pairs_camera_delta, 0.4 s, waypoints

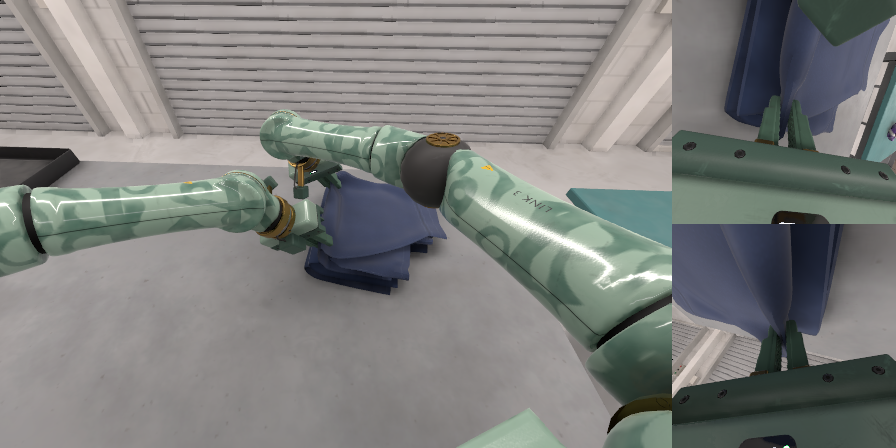R -5 -100 664, 44 32 84, -89 28 36, 8. L -26 36 535, 54 33 77, 83 -34 -44, 11. Base. Head -20 46. Camera 1283, 0 -70 -72

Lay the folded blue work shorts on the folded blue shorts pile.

R: position x=-10 y=+3 z=+6 rotation rx=+0.0 ry=+0.0 rz=-0.1 grip=-3 | L: position x=-8 y=+4 z=+4 rotation rx=+0.3 ry=+1.7 rz=-2.1 grip=-3 | base forward=+0 left=+0 turn_left=+0.0 | head pan=+0.4 tilt=+0.1
